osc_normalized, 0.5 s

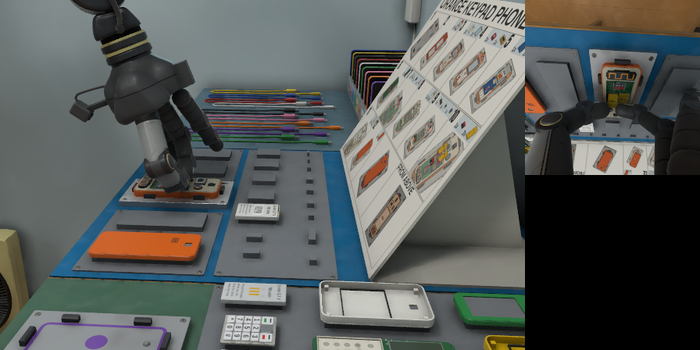R 711 -100 24, 35 0 -94, -1 100 0, 8, tips 0 -17 158, 30 119 162, 0 15 160, -30 119 162. Camera 866 -776 293, -7 93 -35, 100 7 0

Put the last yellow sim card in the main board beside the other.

[0.004, -0.007, 0.005, 0.011, 0.055, 0.000, 0.92, 0.000, 0.000, 0.000, 0.000, 0.000, 0.000, 0.000, 0.000, 0.000, 0.000, 0.000, 0.000]
